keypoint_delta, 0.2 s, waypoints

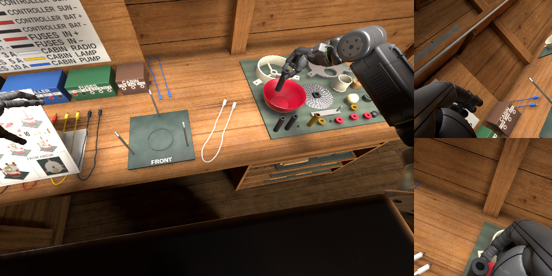R 257 404 476, -40 91 -4, -10 0 99, 7, tips 13 25 104, 13 52 105, 5 37 56, -8 34 50, -18 34 45. L -411 342 242, 15 91 39, -33 42 -84, 81, tips 13 10 103, 18 -89 104, 3 -90 105, -11 -90 102, -24 -88 86. Base. Camera 1443, 0 87 50, 100 0 0

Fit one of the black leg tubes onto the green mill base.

R427499521501500502500499489t501507498i501493498m500500501r500500500l500500500 L500500500500500500500500500 B500500500
